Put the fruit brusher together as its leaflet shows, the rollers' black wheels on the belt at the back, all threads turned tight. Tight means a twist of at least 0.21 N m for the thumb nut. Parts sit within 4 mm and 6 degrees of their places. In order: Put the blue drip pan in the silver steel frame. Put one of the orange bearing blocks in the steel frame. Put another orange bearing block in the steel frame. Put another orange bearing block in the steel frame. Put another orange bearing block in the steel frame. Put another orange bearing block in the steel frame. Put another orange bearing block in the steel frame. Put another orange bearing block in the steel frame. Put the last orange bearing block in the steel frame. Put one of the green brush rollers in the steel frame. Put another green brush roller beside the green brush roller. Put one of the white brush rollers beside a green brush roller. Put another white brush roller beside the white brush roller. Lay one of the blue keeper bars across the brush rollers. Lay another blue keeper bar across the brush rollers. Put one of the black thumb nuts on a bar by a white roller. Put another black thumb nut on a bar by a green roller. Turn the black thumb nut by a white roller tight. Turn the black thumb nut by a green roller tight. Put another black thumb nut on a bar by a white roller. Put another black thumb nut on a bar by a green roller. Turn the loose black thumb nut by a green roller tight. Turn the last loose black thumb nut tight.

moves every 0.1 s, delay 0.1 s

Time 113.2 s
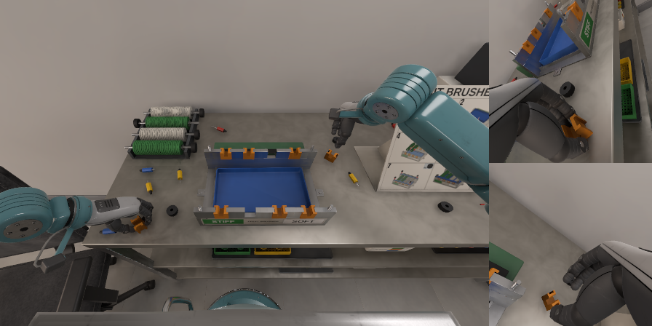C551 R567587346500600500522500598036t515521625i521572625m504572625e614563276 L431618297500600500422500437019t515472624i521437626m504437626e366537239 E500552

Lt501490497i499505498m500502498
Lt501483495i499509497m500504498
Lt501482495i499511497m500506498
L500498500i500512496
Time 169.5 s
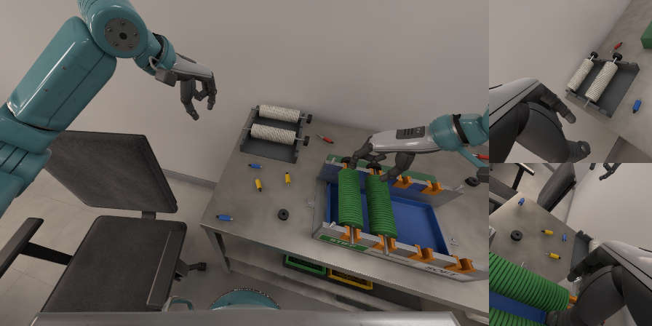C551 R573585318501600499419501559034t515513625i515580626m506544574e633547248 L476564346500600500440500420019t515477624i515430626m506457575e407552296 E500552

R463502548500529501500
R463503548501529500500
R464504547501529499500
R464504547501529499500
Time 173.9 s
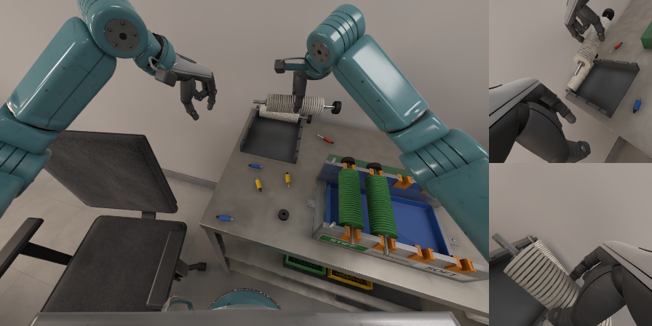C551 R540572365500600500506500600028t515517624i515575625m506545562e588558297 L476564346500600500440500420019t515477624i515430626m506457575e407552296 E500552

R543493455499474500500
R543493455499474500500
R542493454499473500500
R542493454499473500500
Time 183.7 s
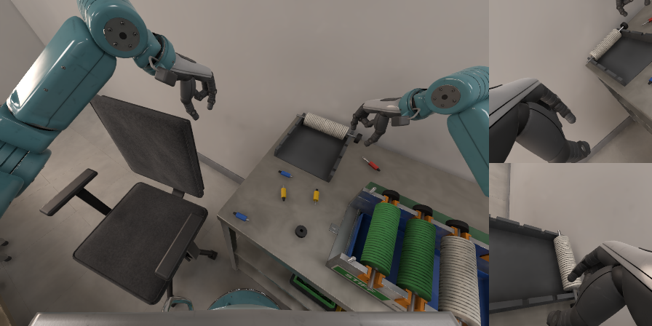C551 R586589353500600501482499598033t515514624i515580626m506544574e617570266 L476564346500600500440500420019t515477624i515430626m506457575e407552296 E500552

R491517548504531500500
R491517550505532499500
R491517550505532499500
R491515547504530498500
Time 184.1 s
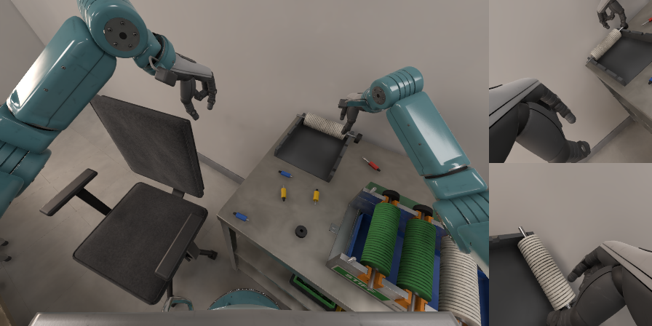C551 R582596374501600506527494596033t515514624i515580626m506544574e601574280 L476564346500600500440500420019t515477624i515430626m506457575e407552296 E500552

R493512537503524498500
R495508526503518498500
R498505514
R499501505501503499500
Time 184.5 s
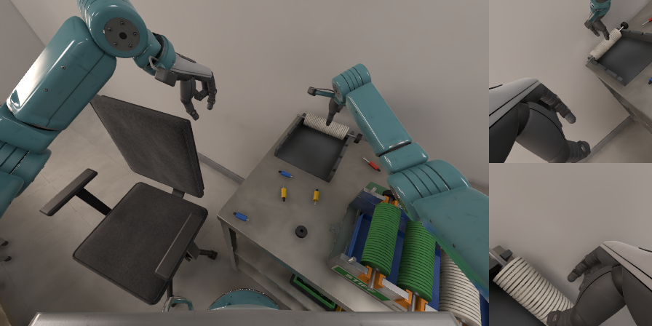C551 R580601388506599508556490582033t515514624i515580626m506544574e583570293 L476564346500600500440500420019t515477624i515430626m506457575e407552296 E500552

hold
R500500500
R500502500
R500511500
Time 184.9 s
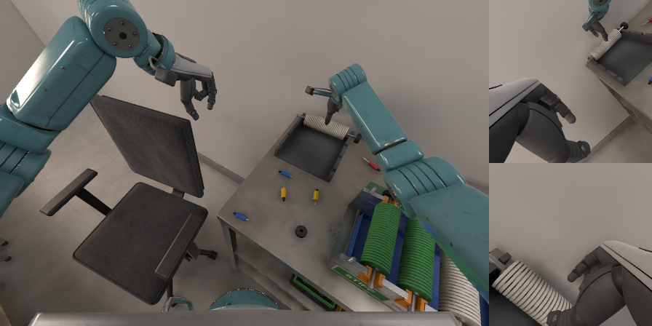C551 R580601388506599509557489581033t515514624i515580626m506544574e582569294 L476564346500600500440500420019t515477624i515430626m506457575e407552296 E500552

R500520499
R500523499
R500521500t500503500i500497500
R499513500t500505500i500495500
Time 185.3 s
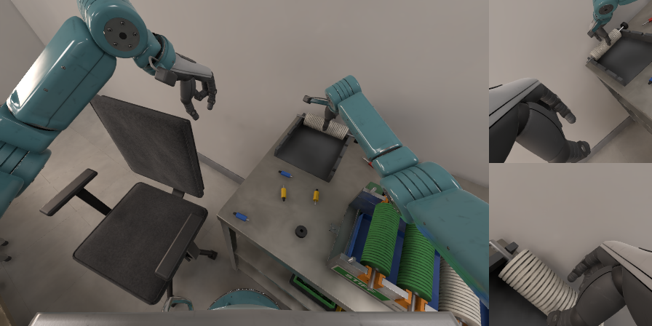C551 R580609388507599509557489582033t515514624i515580626m506544574e581571293 L476564346500600500440500420019t515477624i515430626m506457575e407552296 E500552

Rt500505500i500495500
Rt499500500i500499500
Rt500506499i501492499m500500499
Rt501513498i502485497m500500497
R500499500t501518497i502480496
R500489500m500500497
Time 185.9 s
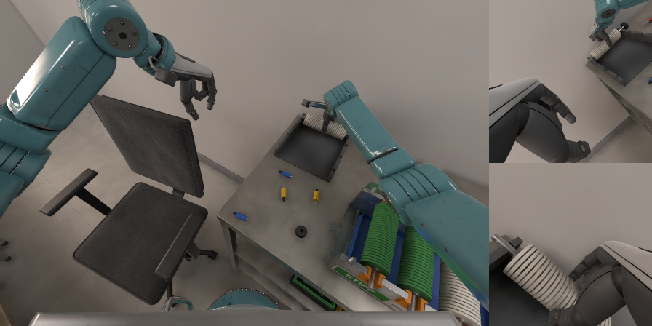C551 R580611388507599509557489582028t515517624i515576625m506544573e580572293 L476564346500600500440500420019t515477624i515430626m506457575e407552296 E500552

R500477500t502519496i502481496m500500497
R500467500m500500497
R499463497500498500500m500500497
R497462488500493501500e517495497
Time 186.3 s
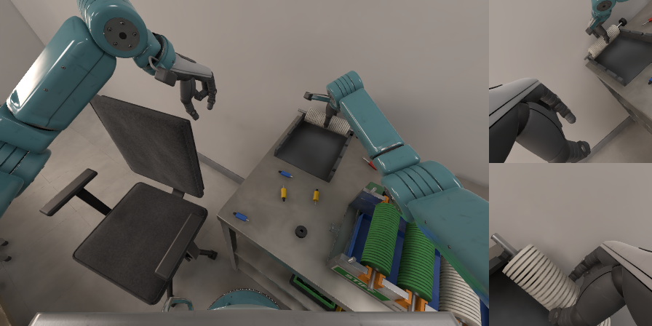C551 R580605388506599509557489581027t515517624i515575625m506544570e581570293 L476564346500600500440500420019t515477624i515430626m506457575e407552296 E500552

R496464478499488501500t501519496m500500497e525500490
R493472463498480501500e532508480
R490480451497473501500m500500497e537513472
R488485446497470501500e537511469
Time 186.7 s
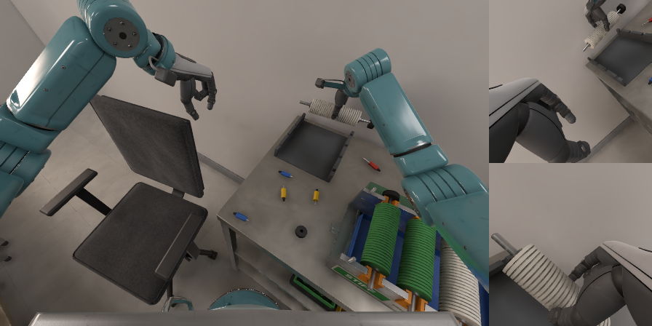C551 R577589379504600509541490591027t516518624i515575625m506544566e591571289 L476564346500600500440500420019t515477624i515430626m506457575e407552296 E500552

R488486446496469500500m500501498
R488486446496469500500
R488486445496470500500
R488486446496471500500
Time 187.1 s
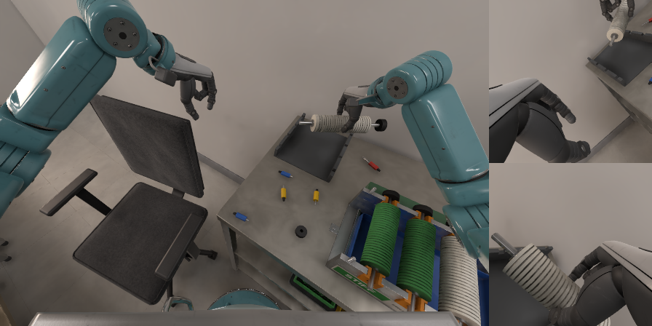C551 R572583356501600506498494600028t516518624i515575625m506545563e606574276 L476564346500600500440500420019t515477624i515430626m506457575e407552296 E500552

R488487450496472500500
R491489460497477500500
R494492472497484500500
R496496485498491500500
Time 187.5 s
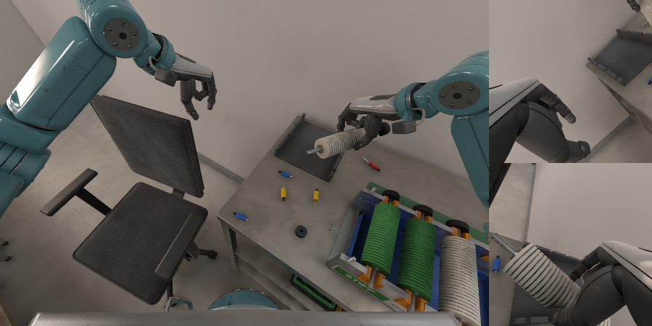C551 R567577335500600502459498591028t516518624i515575625m506545563e614572268 L476564346500600500440500420019t515477624i515430626m506457575e407552296 E500552

hold
hold
hold
hold
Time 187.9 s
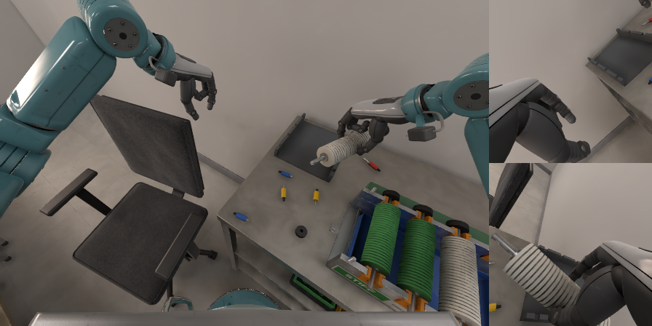C551 R566577331500600500452500588028t516518624i515575625m506545563e616572266 L476564346500600500440500420019t515477624i515430626m506457575e407552296 E500552

hold
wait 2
B498499500
B493495500
B486488500
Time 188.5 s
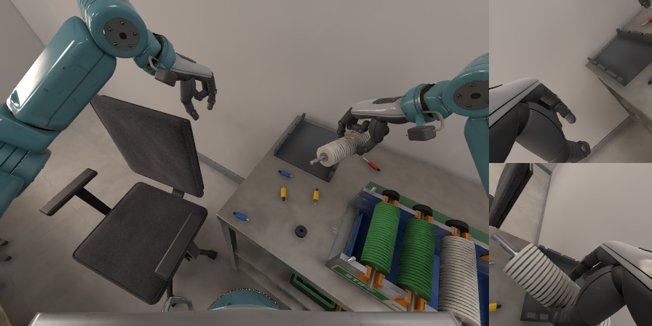C551 R566577331500600500452500588028t516518624i515575625m506545563e615572267 L476564346500600500440500420019t515477624i515430626m506457575e407552296 E500552

R501498499 B479481500
B473476500
B467471500
B461466499
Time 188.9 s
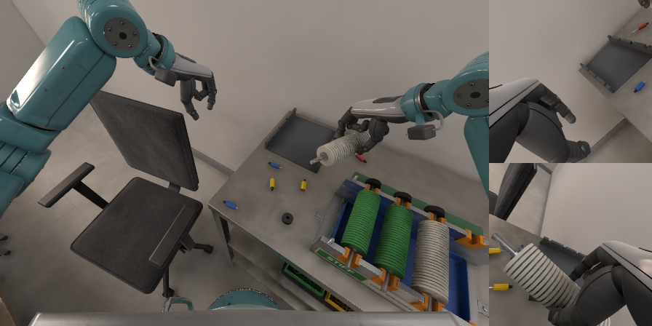C551 R566576331500600500452500588028t516518624i515575625m506545563e614571269 L476564346500600500440500420019t515477624i515430626m506457575e405552298 E500552

B457463499
B454460500
B452458500
B450456500
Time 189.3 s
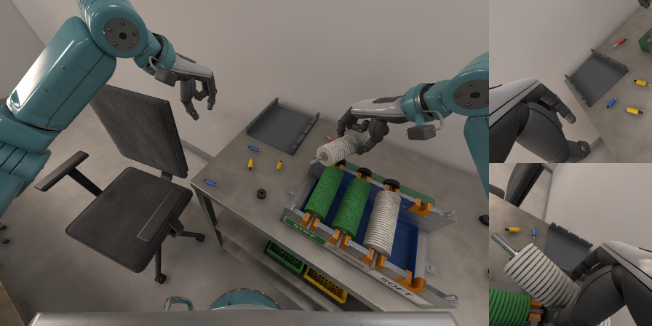C551 R566576331500600500452500588028t516518624i515575625m506545563e613572270 L476564346500600500440500420019t515477624i515430626m506457575e404552299 E500552

B450456500
B451457500
B452459500
B455461500
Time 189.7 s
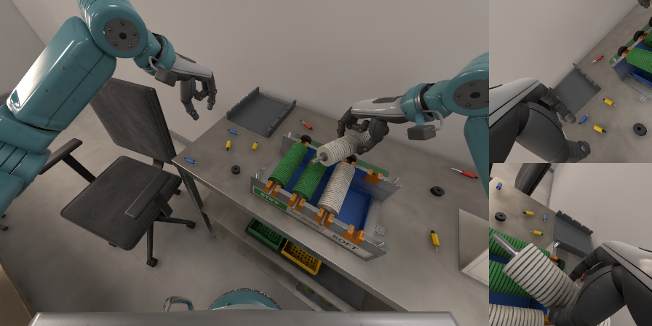C551 R566576331500600500452500588028t516518624i515575625m506545563e615572267 L476564346500600500440500420019t515477624i515430626m506457575e406552296 E500552

B459465500
B464469500
B469473500
B475478499
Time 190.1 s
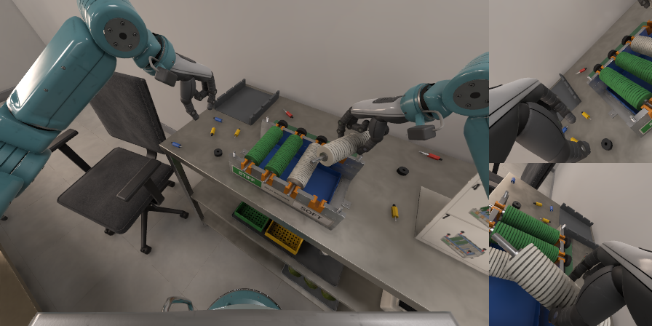C551 R566576331500600500452500588028t516518624i515575625m506545563e614572269 L476564346500600500440500420019t515477624i515430626m506457575e405552298 E500552

B482484499
B489491500
B496497501
hold
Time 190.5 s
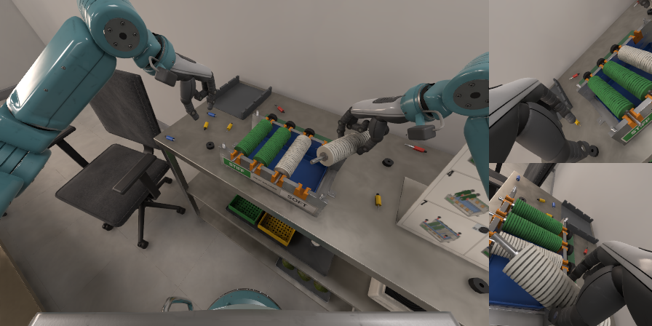C551 R566576331500600500452500588028t516518624i515575625m506545563e615572267 L476564346500600500440500420019t515477624i515430626m506457575e406552297 E500552

hold
hold
hold
hold
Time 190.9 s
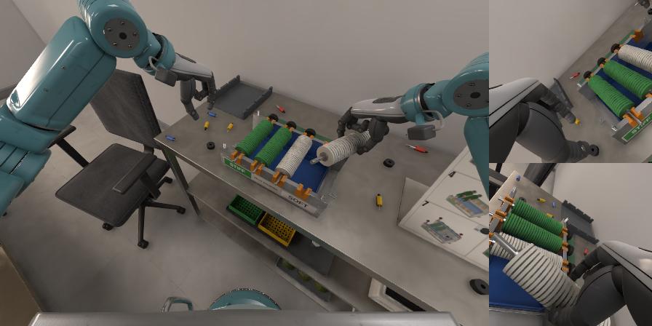C551 R566576331500600500452500588028t516518624i515575625m506545563e615572267 L476564346500600500440500420019t515477624i515430626m506457575e407552296 E500552

hold
R493496500500493500500
R486494501500485500500
R478495502500477499500
R475502502501472499500
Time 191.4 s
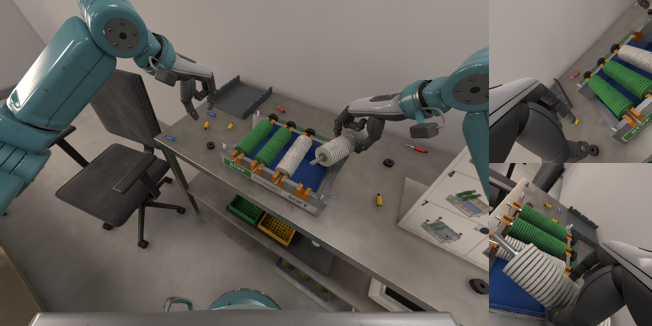C551 R563575331500600500443500582028t516518624i515575625m506545563e614571269 L476564346500600500440500420019t515477624i515430626m506457575e407552296 E500552

R478523502501476500500
R485543501500483500500
R492544500500491500500
R497533500
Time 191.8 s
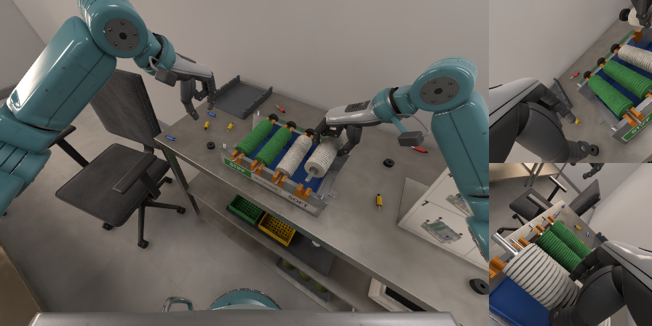C551 R554585332501600501419500558028t516518624i515575625m506545563e610575271 L476564346500600500440500420019t515477624i515430626m506457575e407552296 E500552

R500517500
R500505499
hold
R500499500
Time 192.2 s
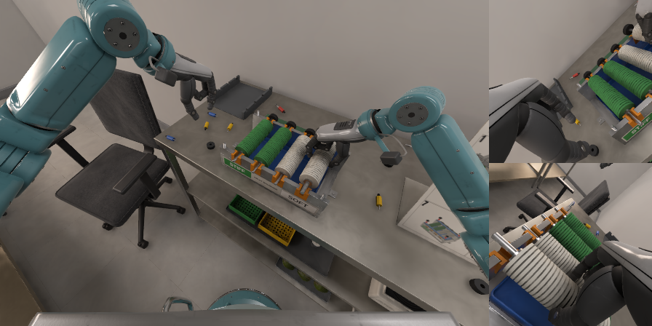C551 R554594332501600501417500556028t516518624i515575625m506545563e610578268 L476564346500600500440500420019t515477624i515430626m506457575e407552296 E500552

hold
R500501500
R500503500
R500505500
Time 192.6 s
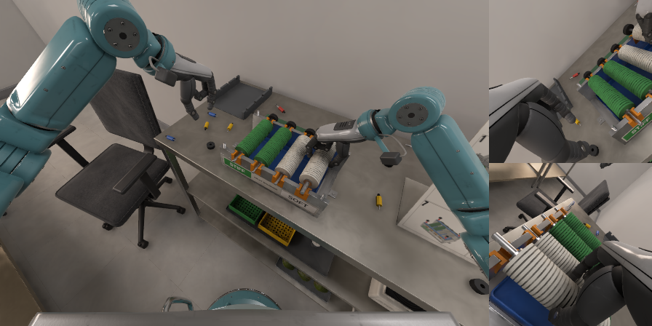C551 R554594332501600501418500557028t516518624i515575625m506545563e610578267 L476564346500600500440500420019t515477624i515430626m506457575e407552296 E500552

R500505500
R500505500
R500505500
R500505500
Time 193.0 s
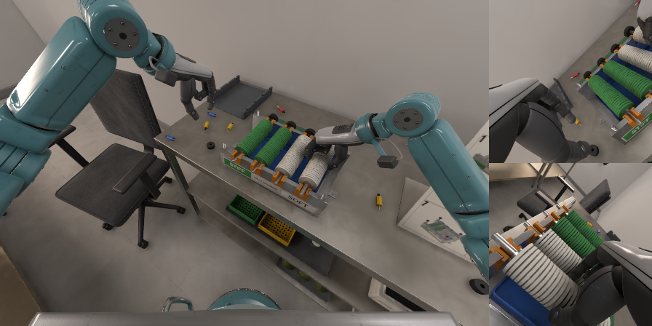C551 R554597332501600501418500557028t516518624i515575625m506545563e610579266 L476564346500600500440500420019t515477624i515430626m506457575e407552296 E500552

R500504500
R500504500
R499504500
R499503500
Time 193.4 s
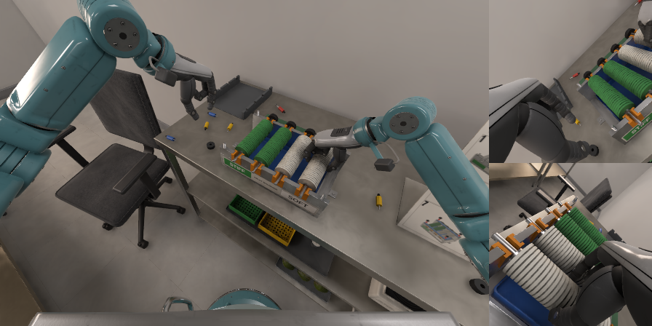C551 R554599332501600501418500557028t516518624i515575625m506545563e609580265 L476564346500600500440500420019t515477624i515430626m506457575e407552296 E500552

R500500500
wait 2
R500500500t500514498i501486498
Rt500505500i500495500
Rt500499500i500501500
Rt500499500
Rt500498500i500502500
Rt500498500i500502500
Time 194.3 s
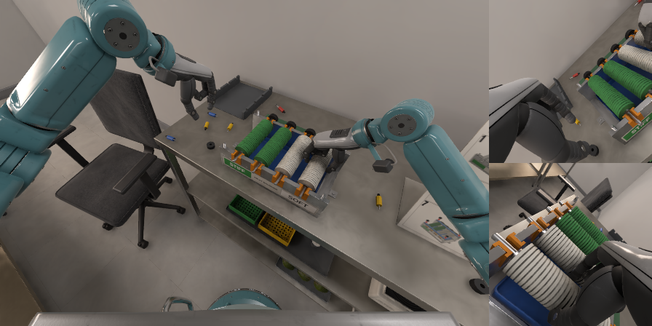C551 R554600332501600501418500557031t516516624i515577625m506545563e609580265 L476564346500600500440500420019t515477624i515430626m506457575e407552296 E500552

Rt500496500i500504500
Ri500503500m500500501
Rm500499505
Rm500498507
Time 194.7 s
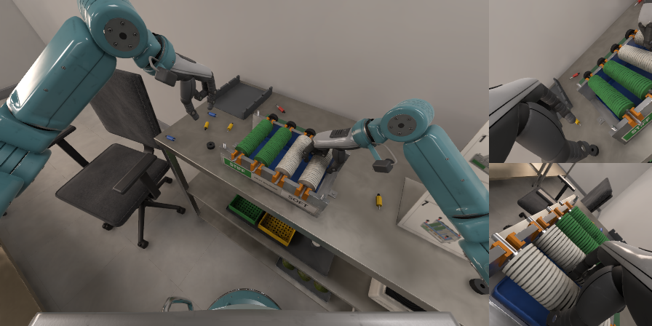C551 R554600332501600501418500557036t515512624i515581625m506545563e609580265 L476564346500600500440500420019t515477624i515430626m506457575e407552296 E500552

R500498500m500499507
R500486500m500500506
R500470500t500503500i500497500m500500504
R498454500t499509500i500492500
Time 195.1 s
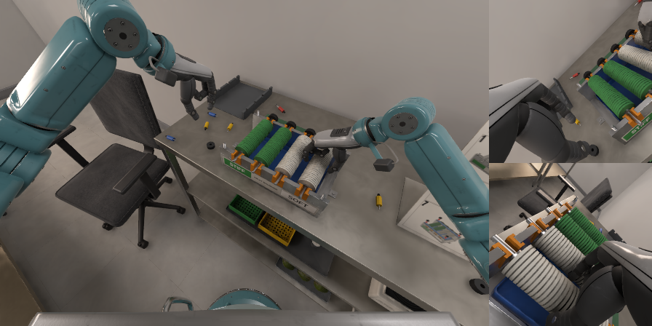C551 R554598332501600501418500557036t515511624i515581625m506543572e609579266 L476564346500600500440500420019t515477624i515430626m506457575e407552296 E500552

R493446499500502500500t499502500i500498500m500500501
R478454495500508500500t500508499i501493499m500500499e486488527
R463470491499514501500t500503500i500496500m500500501
R462491491499514501500t500504500i500495500
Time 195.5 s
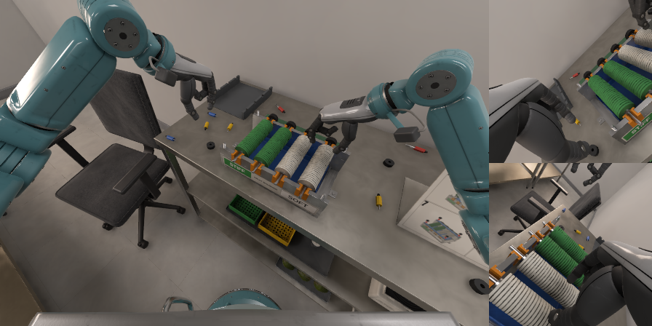C551 R549578332501600502421500561028t515517624i515576625m506543574e607573276 L476564346500600500440500420019t515477624i515430626m506457575e407552296 E500552

R471505493500511500500t500503500m500500501
R484507496500506500500t500506499i500494499m500500499
Rt500501500i500499500m500501500
Rt500503500i500496500
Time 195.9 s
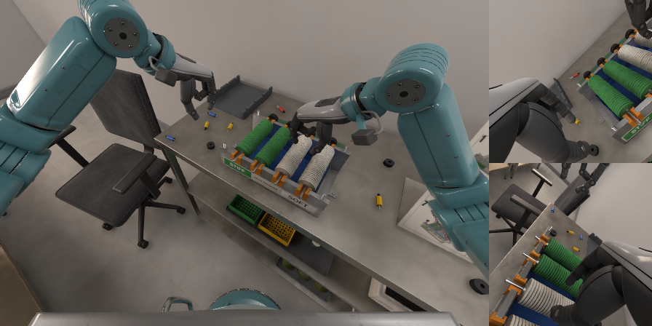C551 R537576329501600501432500573019t515522624i515570625m506543574e600574281 L476564346500600500440500420019t515477624i515430626m506457575e407552296 E500552

Rt500499500i500502500
hold
Rt500499500
B500498498
B499493493
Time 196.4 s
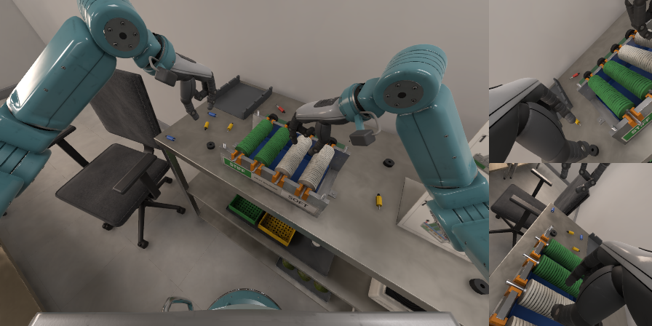C551 R537576329501600501432500573019t515523624i515571625m506544574e600574281 L476564346500600500440500420019t515477624i515430626m506457575e407552296 E500552

B498485485
B496477476
B494469468
B493462461
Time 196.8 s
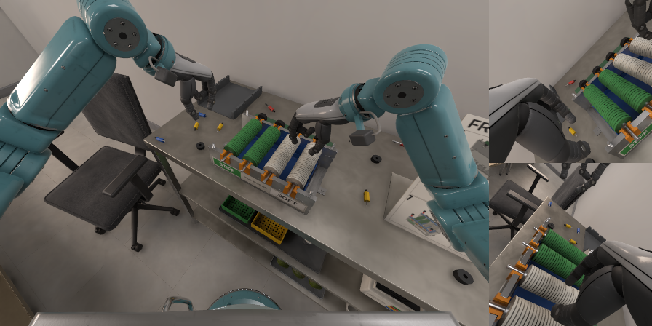C551 R537576329501600501432500573020t515523624i515571625m506544574e600574281 L476564346500600500440500420019t515477624i515430626m506457575e407552296 E500552

B492455455
B490450449
B489445444
B488441440
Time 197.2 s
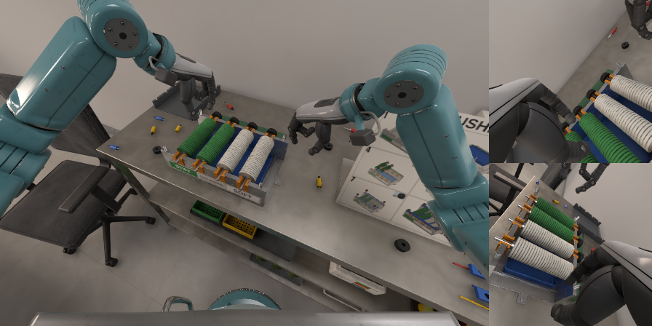C551 R537577328501600501432500573020t515523624i515571625m506544574e600574281 L476564346500600500440500420019t515477624i515430626m506457575e407552296 E500552

B487438436
B486435434
B486433432
B486433431
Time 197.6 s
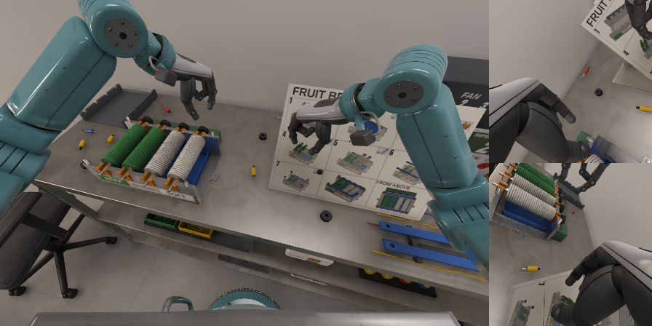C551 R537577328501600501432500573020t515523624i515571625m506544574e600574281 L476564346500600500440500420019t515477624i515430626m506457575e407552296 E500552

B485434432
B486435433
B487437435
B487440438
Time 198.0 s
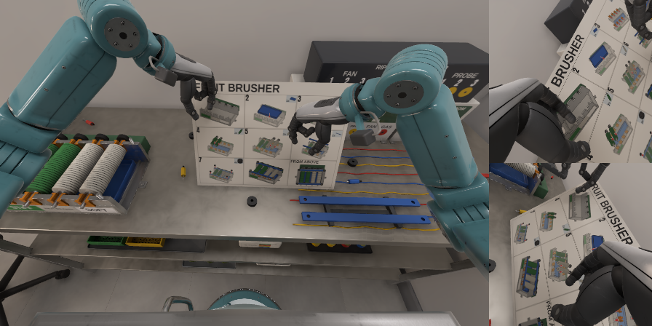C551 R537577328501600501432500573020t515523624i515571625m506544574e605574278 L476564346500600500440500420019t515477624i515430626m506457575e412552298 E500552

B488444443
B490449448
B491455453
B493461459
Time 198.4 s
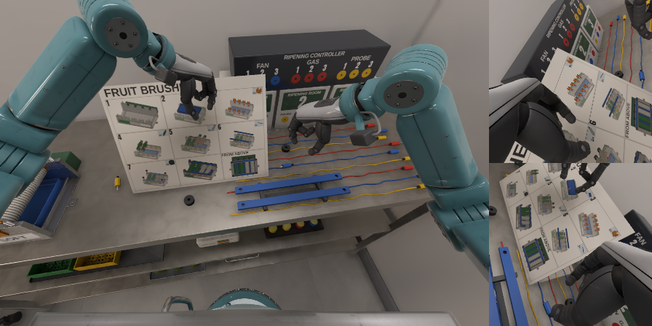C551 R537576329501600501431500573020t515523624i515571625m506544574e599574281 L476564346500600500440500420019t515477624i515430626m506457575e406552296 E500552

B494467467
B496474474
B497482482
B498490490
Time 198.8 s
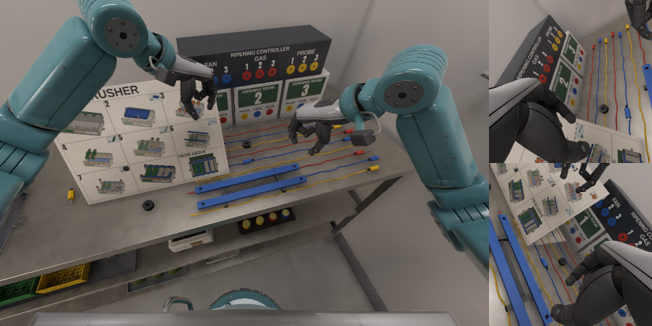C551 R537577329500600501431500573020t515523624i515571625m506544574e599574281 L476564346500600500440500420019t515477624i515430626m506457575e406552296 E500552

hold
hold
hold
hold
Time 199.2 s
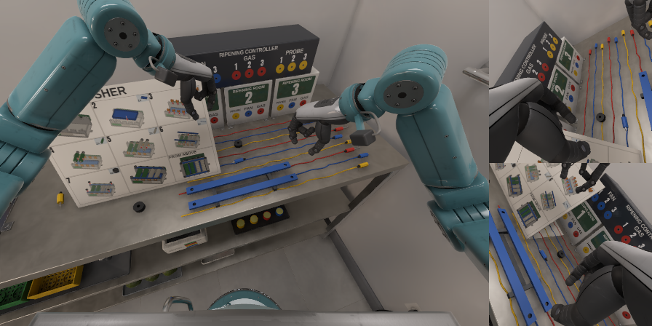C551 R537576329501600501431500573020t515523624i515571625m506544574e600574281 L476564346500600500440500420019t515477624i515430626m506457575e407552296 E500552

hold
L501487500500499500500
L502476499500497500500
L510481494500489500500
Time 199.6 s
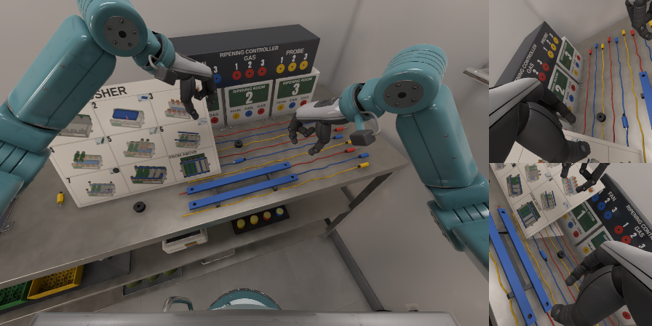C551 R537576329501600501432500573020t515523624i515571625m506544574e600574281 L476564346500600500440500420019t515477624i515430626m506457575e407551297 E500552

L517497490500480500500
L522521488500474500500
L523542487500472500500
L523553486500471500500
